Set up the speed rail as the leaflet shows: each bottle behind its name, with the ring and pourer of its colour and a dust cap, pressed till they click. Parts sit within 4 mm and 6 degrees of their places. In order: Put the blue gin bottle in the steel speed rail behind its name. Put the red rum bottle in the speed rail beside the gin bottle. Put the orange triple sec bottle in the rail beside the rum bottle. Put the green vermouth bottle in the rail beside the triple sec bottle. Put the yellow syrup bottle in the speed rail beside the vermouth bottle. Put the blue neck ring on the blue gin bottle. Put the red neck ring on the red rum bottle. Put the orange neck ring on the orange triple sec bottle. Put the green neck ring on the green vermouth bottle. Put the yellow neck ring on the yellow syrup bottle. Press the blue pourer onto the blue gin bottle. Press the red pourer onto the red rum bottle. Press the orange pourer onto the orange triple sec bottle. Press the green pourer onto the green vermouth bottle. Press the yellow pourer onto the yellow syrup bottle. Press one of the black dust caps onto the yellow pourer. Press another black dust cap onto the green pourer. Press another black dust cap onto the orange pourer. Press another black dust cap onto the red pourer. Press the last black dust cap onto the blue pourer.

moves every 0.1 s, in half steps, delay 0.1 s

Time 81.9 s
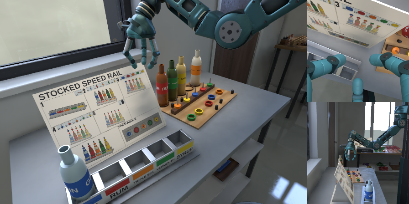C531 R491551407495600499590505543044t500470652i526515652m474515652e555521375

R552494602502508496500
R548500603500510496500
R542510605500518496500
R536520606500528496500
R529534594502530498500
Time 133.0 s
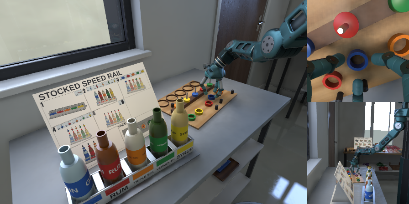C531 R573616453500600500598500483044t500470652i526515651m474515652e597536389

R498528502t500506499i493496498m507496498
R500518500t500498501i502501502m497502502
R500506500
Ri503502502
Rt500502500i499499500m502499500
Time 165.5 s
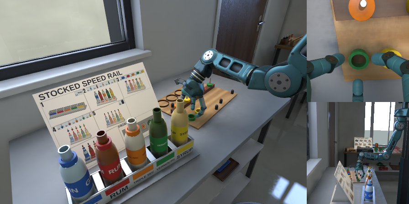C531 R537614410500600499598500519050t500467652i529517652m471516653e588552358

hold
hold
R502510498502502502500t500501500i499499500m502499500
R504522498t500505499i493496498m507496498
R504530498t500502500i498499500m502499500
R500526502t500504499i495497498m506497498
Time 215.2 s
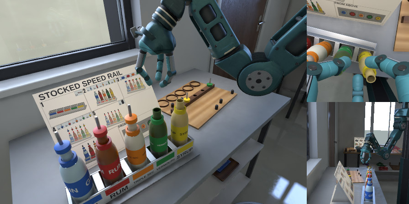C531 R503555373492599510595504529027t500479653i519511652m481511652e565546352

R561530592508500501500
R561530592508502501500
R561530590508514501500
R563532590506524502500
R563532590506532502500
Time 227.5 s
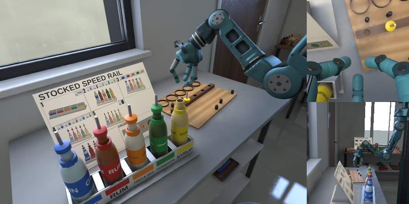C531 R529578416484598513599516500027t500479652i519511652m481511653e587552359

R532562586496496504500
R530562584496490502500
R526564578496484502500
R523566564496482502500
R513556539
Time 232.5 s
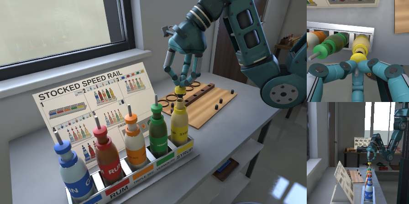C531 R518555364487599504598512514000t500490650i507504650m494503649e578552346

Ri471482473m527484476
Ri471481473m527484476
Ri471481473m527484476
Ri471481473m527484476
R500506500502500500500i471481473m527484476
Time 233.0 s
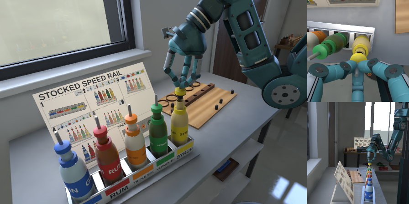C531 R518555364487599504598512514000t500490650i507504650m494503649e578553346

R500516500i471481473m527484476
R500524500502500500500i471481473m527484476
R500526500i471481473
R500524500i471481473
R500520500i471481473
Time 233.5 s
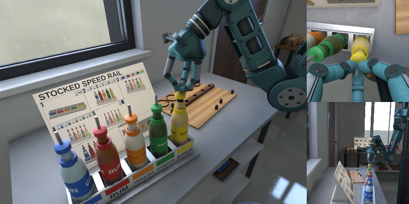C531 R518560364487599505598512514000t500490650i507504650m494503649e582554343

R500520500i471481473
R500518500i472481473m526484477
R502522500500500500500i472481473m526484477
R500526500i472481473m526484477
Rt500524483m528484474
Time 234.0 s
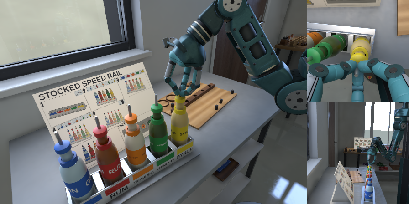C531 R518562364485599506598514514000t500490650i507504649m494503648e585555342

hold
hold
R498514500500500498500
R500506500500500500500t500519489i477487482m522488483
R498504500t500507497i491495495m508495495
R498502500t500499500i499500500m500500501
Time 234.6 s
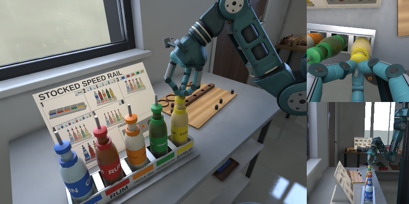C531 R518562364484599506598515514001t500489650i508505649m494503648e585555342

R500500500i501500500m499500500
R500498500t500499499m499500499
R500484500t500498499i501501499m499501499
R500464502t500495500i504502500m495503500
R505440508t500493502i507504502m491505503
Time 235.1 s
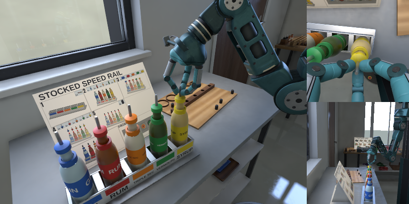C531 R518559364485599506598514514009t500485650i511506649m491505648e582554343

R515430519
R535454542502504500500t500497502i505503502m494503503
R555492564504510500500
R570520579504512500500t500499501i502501501m498501501
R574530585504512502500
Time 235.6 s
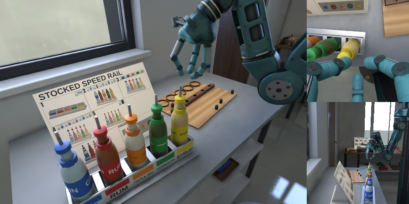C531 R528551376485598509599515509024t500479652i518510652m483510652e582553350

R574536585504510502500
R572538583504510500500
R570542581504510500500
R568544581504512500500
R570550581504512500500
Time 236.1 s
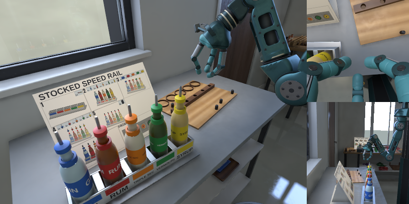C531 R547561398484598513599516500025t500479653i518510652m482510652e594555350

R572550581506512500500
R570554577506512500500
R568556577506514500500
R568558575504514500500
R568556577506512500500
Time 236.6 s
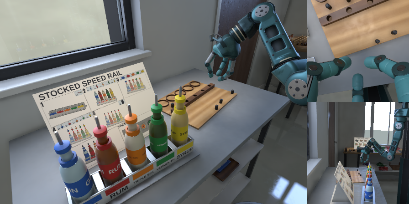C531 R565575418485597517598517489025t500479653i518510652m482510652e600556350

R568556577506512502500
R568556577506512502500
R570556577504514500500
R568552577504514500500
R568552577506514500500
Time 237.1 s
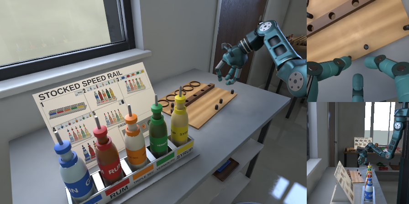C531 R583590438486596522596519479025t500479653i518510652m482510652e605554358

R568552577506514500500
R568552579504514500500
R568552579504514500500
R564556574506514500500
R555556564506512500500
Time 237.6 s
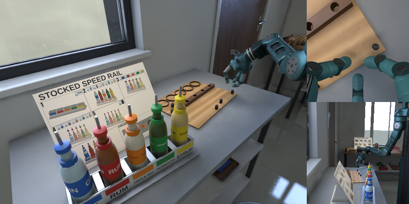C531 R601604458489596527593520468025t500479653i518510652m482510652e611547372

R533550540504508500500
R513540517
R500526502
hold
R498500500
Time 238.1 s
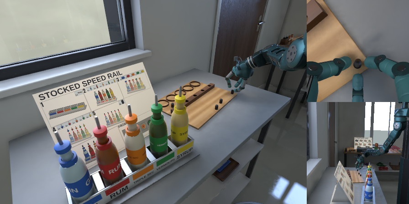C531 R605613463490595529591521465025t500479653i518510652m482510652e614544378

hold
Rt500503500i498499500m502499500
R498510502t500504499i497498499m503498499
R496522502t500509496i490494495m510494495
R498528500t500502499i499499499m501499499
R500526500t500498502i502501502m498501502
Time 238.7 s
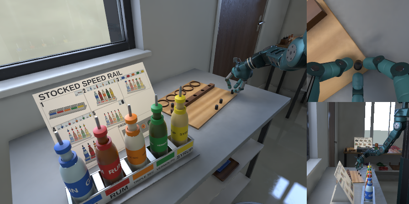C531 R605616464490595529591521465012t500486650i512507650m488507650e614542380

R500516500t500496502
R500506500
hold
Rt500503500i497498500m503498500
Rt500505500i495497500m505497500
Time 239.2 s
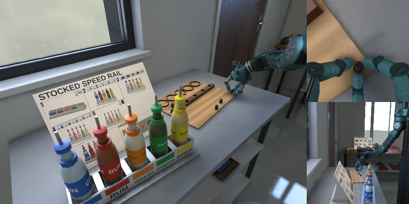C531 R605618464490595529591521465019t500483652i516509653m485509653e614541381

R500500500498500500500
Rt500505500i495497500m505497500
Rt500504498i494497497m506497497
Rt500510494i486492491m514492491
Rt500516491i479488485m521488485
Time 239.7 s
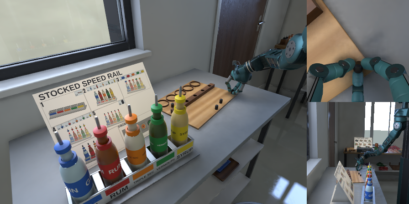C531 R605618464490595529591521465011t500486652i512507653m489507653e614541382

Rt500516491i479488485m521488485
R500496500
R500484498m519489487
R498466496
R487442487
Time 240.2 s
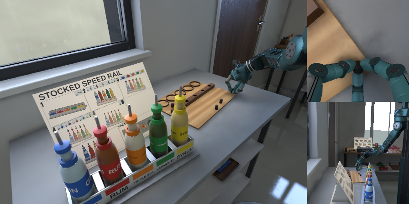C531 R605615463490595529591521465009t500487651i511507652m490506652e614543380

R472426470500500498500
R454430447498502498500
R439440430496502498500
R432448423496502498500
R432448423496504498500
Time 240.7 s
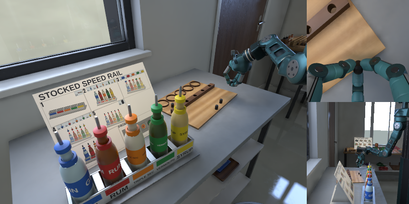C531 R593598450491596527591519463009t500488651i511507652m490506652e607552362

R432450425
R432450425496502500500
R432450425496498498500
R430448427496494498500
R430448427496486498500
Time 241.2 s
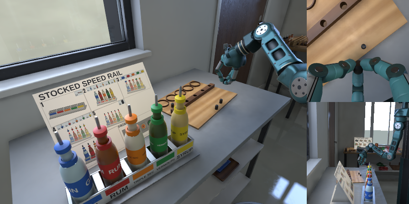C531 R576585430493597525591516463009t500488651i511507652m490506652e602556348

R430448427496476498500
R431450429496472498500
R431450429494470500500
R430448427494470500500
R430448427496470498500
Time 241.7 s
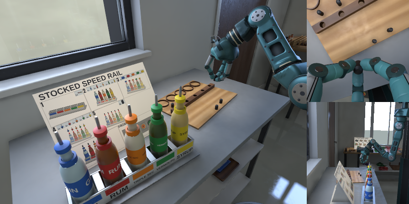C531 R558572411489597520598514484009t500488651i511507652m490506652e599556346

R430450427496470498500
R428452427496472500500
R430454425496480500500
R430456423496490498500
R430460419494498498500
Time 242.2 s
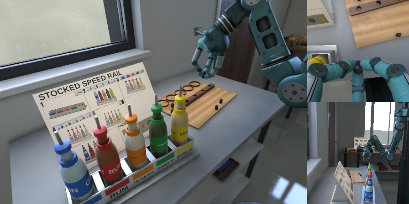C531 R540559392487598515599512503009t500488651i511507652m490506652e591555349

R430462417496504498500
R432462417496506498500
R434464417496506498500
R440468422496504500500
R447474434498504500500
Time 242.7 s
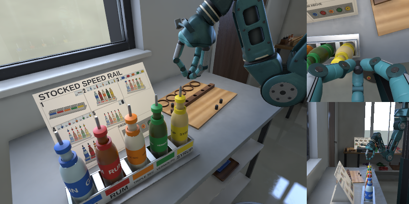C531 R523550370490599513599511498009t500488651i511507652m490506652e576552347

R465492456i480487487
R482510477498500500500i480487487
R495514492498500500500i480487487
Ri480487486
Ri480487486
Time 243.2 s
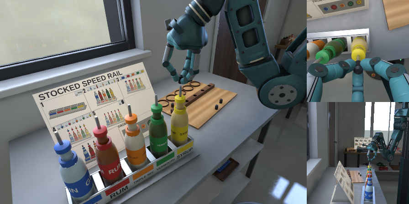C531 R518550364490599512599510497009t500488651i512507652m490506652e573551344

Ri480487486
Ri480487486
R500502500i480487486
R500504500498500498500i480487486
R500504500496500496500i480487486
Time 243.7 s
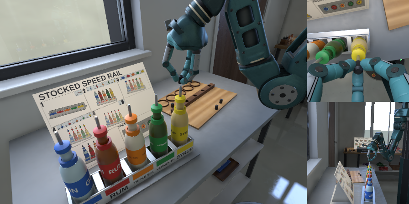C531 R518551364491599511599510497009t500488651i511507652m490506652e574551344

R498504500496500496500i480487486
R498506500i480487486
R498508498498500498500i480487486
R500512498498500498500i480487486
R500518500i480487486
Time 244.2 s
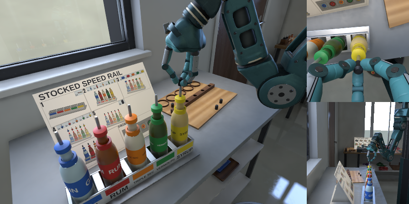C531 R517553364493599509600507497009t500488651i511507652m490506652e574551344

R500524500i480487486
R500524500i480487486
R500522500i480487486
R500520500i480487486
R500522500i481487486
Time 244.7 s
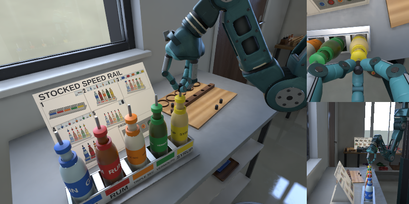C531 R517557364492599509600508497008t500488651i511507652m490506651e578553343

R500526500i481487487
R500526500
hold
hold
hold
R500512500500500498500
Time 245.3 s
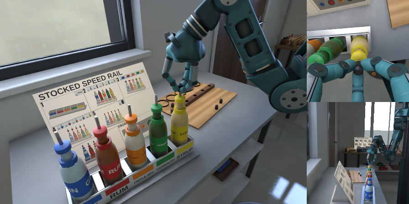C531 R517558364492599509600509497008t500488651i512507651m491505650e579553342

R500506500500500500500t500511494i484491491m514492492
R498504500t500504498i494497497m505497497
R500502500t500499500i500500499m499500500
R500502500t500499500i501500500
R500498500t500498500i501501500m499501500
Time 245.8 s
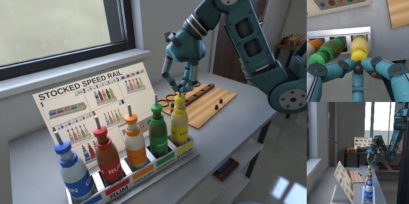C531 R517558363491599509600509497012t500486652i514508652m490506650e579553342

R500486500t500498500i501501500m498501500
R500470502t500496500i503502500m497502500
R505458510
R514458523500498500500m497502500
R531484546498494498500t500498500m496502501
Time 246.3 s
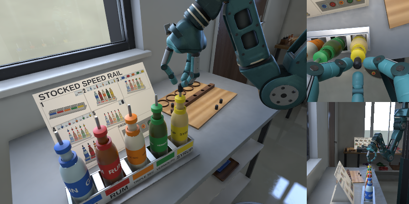C531 R518551365491599509600509497019t500482652i517510652m486508650e573551346

R545516567498490498500t500498501m496502502
R556536580498490496500t500498501i501501501
R561542586498490496500m498501501
R560546584498488496500
R560552580498488498500m499501500
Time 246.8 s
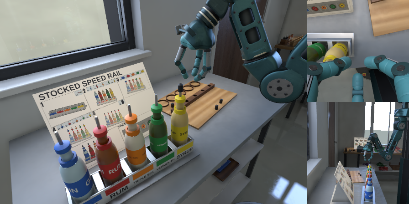C531 R532559385493600506600506506025t500479652i518511653m482510652e584553352

R560556576500488498500
R562562574500488496500
R561564570500488496500
R559566570498488496500
R559566568498488496500
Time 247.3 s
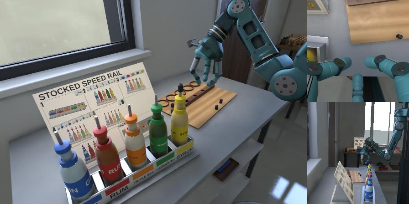C531 R548574404495600503598504517026t500479652i518511653m482511652e592554355

R561566570500488496500
R561564570500490498500
R561564570500492498500
R563562570500498496500
R563560570500502496500
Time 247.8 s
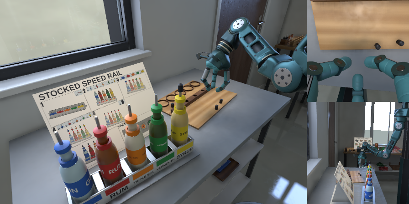C531 R564591422497600501597503524026t500479652i518511653m482511652e597552363

R563560570500504496500
R563560570500504496500
R559562566500504496500
R550562556500504498500
R531554534
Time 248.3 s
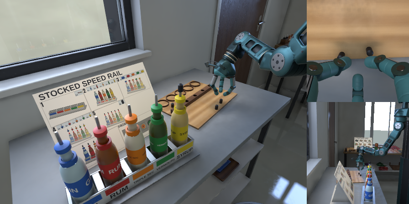C531 R580607439499600500598501521026t500479652i518511653m482511652e601545377

R513542513
R502522500
R500508498
hold
hold
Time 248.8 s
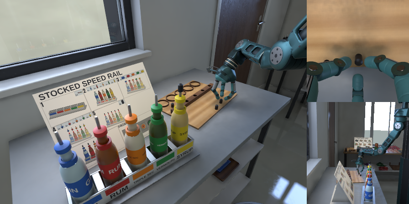C531 R581613440500600500598500521026t500479652i518511653m482511652e602544379

R500512502t500502500i498499500m502499500
R500522504500500498500t500503499i496498498m503498499
R500528502t500508497i489494495m510494496
R498526502t500501499i498499499m501499499
R500516500t500504499i494497498m505497498
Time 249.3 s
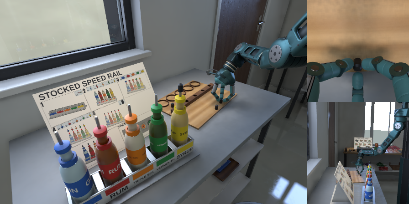C531 R581618441500600500598500521013t500484651i512507650m487507650e601542381

Rt500504499m504498498
Rt500505498i494497497m506497497
Rt500505498i494496497m506496497
Rt500510495i487493492m513493493
R500498498t500512493i485491490m515491491
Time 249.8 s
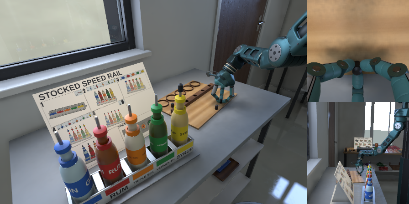C531 R581619441500600500598500521010t500486651i511506650m489507650e601542381

R500484498t500514493i484491490m516491491
R496464498
R483440487500502500500
R464424473
R442426452498504500500
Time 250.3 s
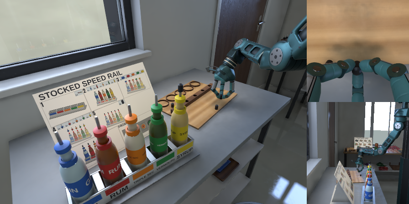C531 R578608438500600500598500520009t500486651i510506649m489506650e600546376

R425436441498504500500
R419442436500506500500
R417444436500506500500
R417444436
R417442438498504500500
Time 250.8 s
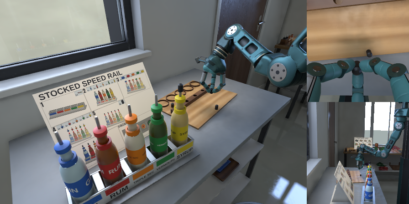C531 R558592423501600501599499516009t500486651i510506649m489506650e594551364

R419442438498506500500
R419442438498506502500
R417444440498506502500
R417442442500506500500
R418440444500506500500
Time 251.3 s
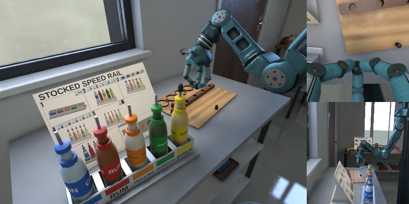C531 R537577407501600500599499510009t500486651i510506649m489506650e585551360

R418440444500506500500
R417442440498508502500
R419442436498506502500
R426446427
R434448419500498500500
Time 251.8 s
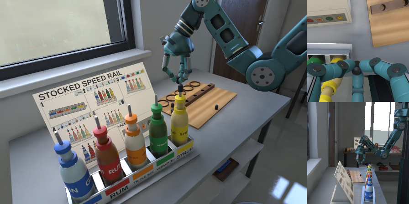C531 R516562391500600500600500505009t500486651i510506649m489506650e572547359

R441454410500492500500
R449456406500486500500
R457462401500484500500
R462464399498482500500i486491491
R469472402498484500500
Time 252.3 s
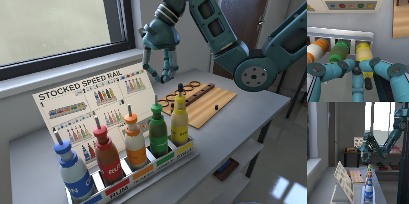C531 R503551366501600500599499517009t500486651i510506649m489506650e560543351

R472478414498486500500
R482498443500490500500
R490516473
R497518492
hold
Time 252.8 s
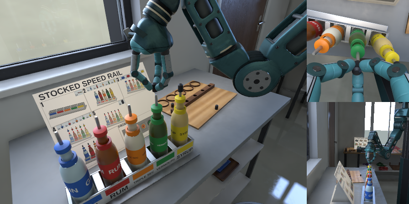C531 R499551353501600500597499524009t500486651i510506649m489506650e557543345

Ri486490491
Rt500514492i486490491
Ri486490491
R500502500500500502500i486490491m515491490
R502502502500500504500i486490491
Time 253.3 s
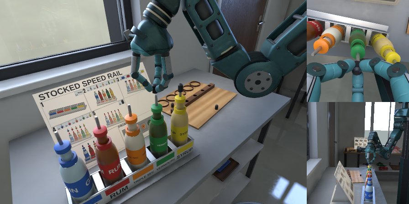C531 R499551353500600500597500524009t500486650i510506650m489506650e558543345

R504504502i486490491
R504504502502500504500i486490491
R502504500502500504500i486490491
R502506500502500504500i486490491
R500512500i486490491m514491491
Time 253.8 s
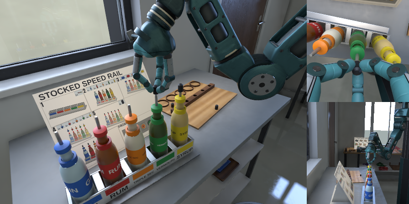C531 R499552353497600502597503524009t500486650i510506650m489506650e560545345

R500520500i486490491m514491491
R500524500i486490491m514491491
R502524500i486490491m514491491
R500522500i486490491m514491491
R500520500i486490491m514491491
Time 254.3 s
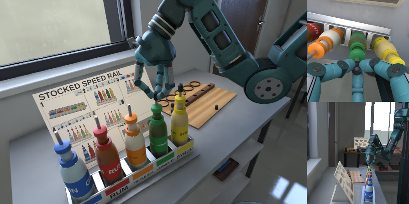C531 R499557353496600502597503524009t500486650i510506650m489506650e564547344

R500522500i486490491m514491491
R500526500i486490491m514491491
R500526500t500514493i486490491m514491492
Rt500513494i485491491m515491491
hold
